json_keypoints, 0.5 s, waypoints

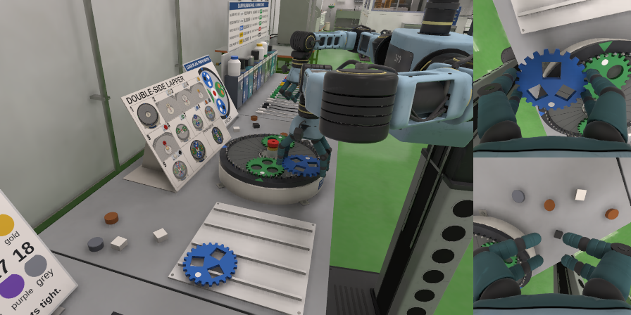R 342 -310 153, 0 0 -100, -72 -69 0, 26, tips 19 -21 109, 19 21 109, -19 21 109, -19 -21 109. L 317 114 121, 0 1 -100, 95 -33 0, 100, tips 19 57 131, 19 -59 132, -19 -58 132, -19 56 132. Base. Camera 376 834 503, 14 -87 -47, -98 -17 3
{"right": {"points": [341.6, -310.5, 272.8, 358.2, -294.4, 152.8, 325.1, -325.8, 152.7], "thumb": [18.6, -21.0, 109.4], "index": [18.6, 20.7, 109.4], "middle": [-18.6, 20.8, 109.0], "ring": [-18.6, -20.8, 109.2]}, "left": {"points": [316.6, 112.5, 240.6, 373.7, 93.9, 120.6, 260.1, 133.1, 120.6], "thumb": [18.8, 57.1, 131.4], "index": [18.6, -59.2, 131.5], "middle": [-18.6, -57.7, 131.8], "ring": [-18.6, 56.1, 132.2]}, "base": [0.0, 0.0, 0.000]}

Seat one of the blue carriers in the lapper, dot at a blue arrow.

{"right": {"points": [341.9, -309.7, 272.9, 357.9, -294.2, 152.8, 325.2, -326.0, 153.0], "thumb": [18.6, -21.1, 109.4], "index": [18.6, 20.8, 109.3], "middle": [-18.6, 20.5, 109.0], "ring": [-18.6, -20.9, 109.1]}, "left": {"points": [299.1, 39.9, 240.6, 319.9, -9.1, 121.0, 279.2, 87.8, 120.3], "thumb": [18.3, 43.5, 133.4], "index": [19.6, -35.2, 134.6], "middle": [-18.6, -36.9, 134.2], "ring": [-17.6, 38.1, 134.2]}, "base": [-0.1, -0.1, 0.000]}
